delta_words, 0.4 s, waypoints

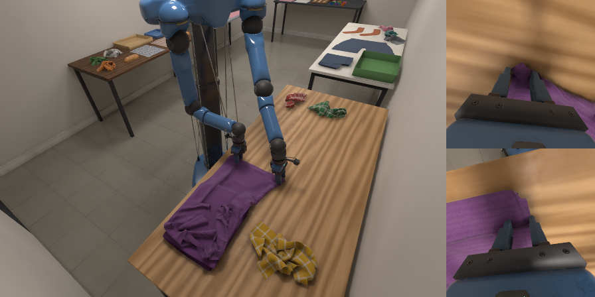R 56 979 948, 0 100 0, 55 0 84, 36. L 279 979 791, 18 98 -12, -55 0 -84, 42. Base. Camera 1798, -3 68 73, 100 4 0

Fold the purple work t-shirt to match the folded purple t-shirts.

R down 4 L down 2 tipaway 0 open 1 B500500500
